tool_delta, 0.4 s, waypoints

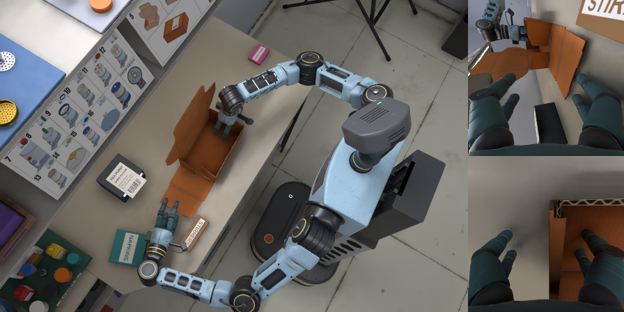R 49 1473 650, -2 100 6, -47 5 -88, 103, tips 18 -58 131, 19 61 130, -19 57 132, -19 -58 131. L -142 1430 305, 23 25 94, -7 97 -24, 89, tips 19 53 131, 19 -53 131, -19 -53 131, -19 53 131. Base. Camera 1491, 5 94 33, 100 -5 0

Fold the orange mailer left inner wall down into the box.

R500499508504500500485i500491503m500502499r500500500 L503499514500500500501t500500500i500500500m500500500r500500500 B500500500
